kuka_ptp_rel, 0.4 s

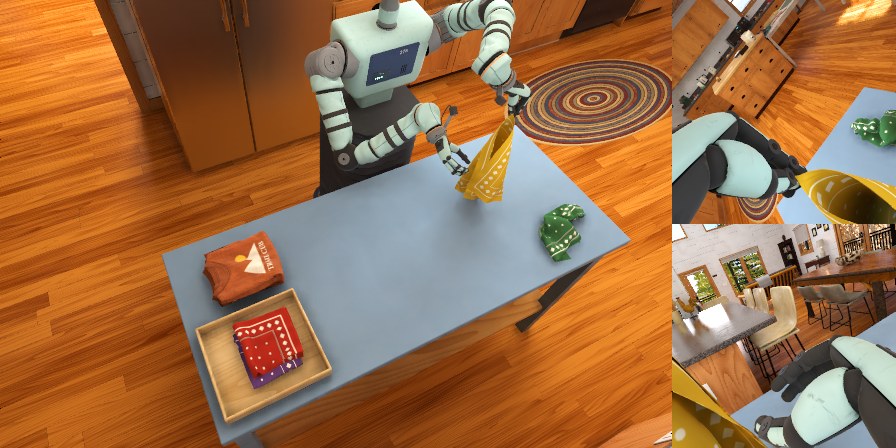R joints 47 12 -40 115 18 -109 159, 534 13 1089, 67 62 -41, 67 -74 0, 24, tips 13 21 104, 18 58 105, 4 58 105. L joints 137 25 -115 54 164 -143 171, 544 105 1272, 3 11 -99, -21 -97 -11, 0, tips 12 -40 104, 20 -41 105, 4 -37 104. Torso joints 280. Base. Camera 1170 -771 2098, -50 27 -82, 44 90 3

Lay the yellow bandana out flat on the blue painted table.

R: PTP_REL {A1 1.74, A2 -2.40, A3 0.87, A4 -5.36, A5 -2.16, A6 3.65, A7 -1.90}
R: GRIP(25.6)
L: PTP_REL {A1 -0.17, A2 -0.07, A3 0.04, A4 -0.09, A5 -0.12, A6 0.07, A7 -0.04}
